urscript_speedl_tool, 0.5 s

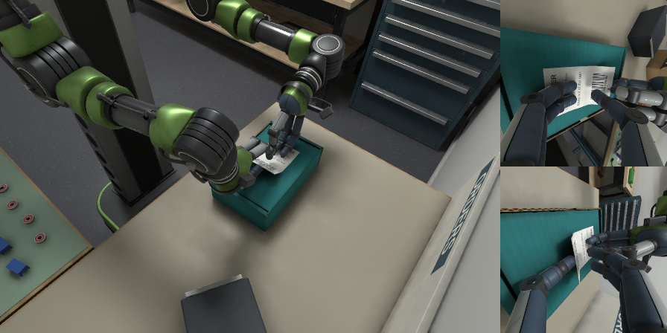R 32 521 430, 50 56 66, 34 -83 45, 19, tips 0 -20 146, 12 17 146, -12 17 147. L 70 534 476, -32 79 -52, -51 -61 -60, 20, tips 0 20 146, 12 -18 147, -12 -17 146. Base. Camera 1447, 1 78 62, 100 -2 0

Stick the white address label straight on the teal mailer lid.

speedl(in_tool([-0.004, -0.025, -0.038, 0.00, 0.00, 0.00]), a=5) # right
rq_move(214) # right
set_thumb([0.000, 0.000, 0.000]) # right
set_index([0.000, 0.000, 0.000]) # right
set_middle([0.000, 0.000, 0.000]) # right
speedl(in_tool([0.001, -0.001, 0.000, 0.00, 0.00, 0.00]), a=5) # left
rq_move(163) # left
set_thumb([0.000, 0.000, 0.000]) # left
set_index([0.000, -0.003, -0.001]) # left
set_middle([0.000, -0.004, 0.000]) # left
set_base([0.000, 0.000, 0.000])
